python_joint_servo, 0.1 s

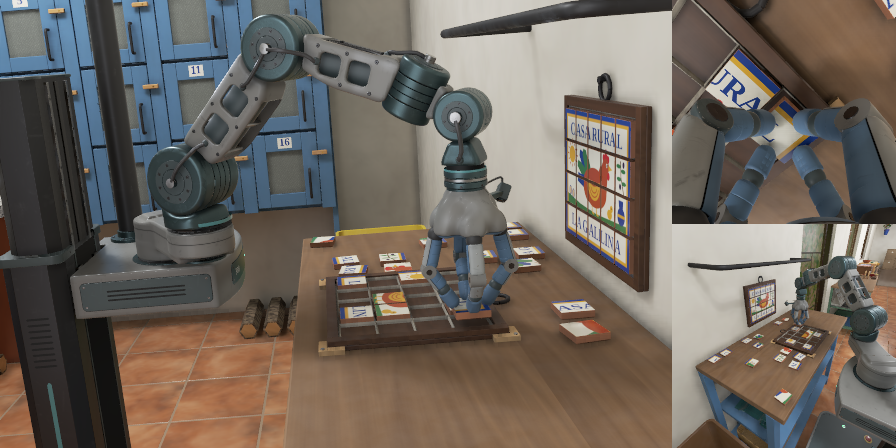R joints 62 -37 36 83 0 61 66, 548 -332 872, 0 0 -100, -1 -100 0, 30, tips 0 -24 157, 24 0 157, 0 25 158, -24 0 158. Torso joints 540. Base. Camera 354 -1337 1224, 1 97 -22, 100 -3 -8
arm.servo_j([1.080, -0.651, 0.626, 1.457, -0.007, 1.059, 1.154])
arm.gripper.move(0.030)
arm.move_thumb(0.000, -0.024, 0.157)
arm.move_index(0.024, 0.000, 0.157)
arm.move_middle(0.000, 0.025, 0.158)
arm.move_ring(-0.024, 0.000, 0.158)
torso.move(0.540)
base.move(0.000, 0.000, 0.000)

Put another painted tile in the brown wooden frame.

arm.servo_j([1.080, -0.652, 0.630, 1.459, -0.006, 1.053, 1.153])
arm.gripper.move(0.015)
arm.move_thumb(0.000, -0.012, 0.152)
arm.move_index(0.006, 0.000, 0.149)
arm.move_middle(0.000, 0.006, 0.149)
arm.move_ring(-0.006, 0.000, 0.149)
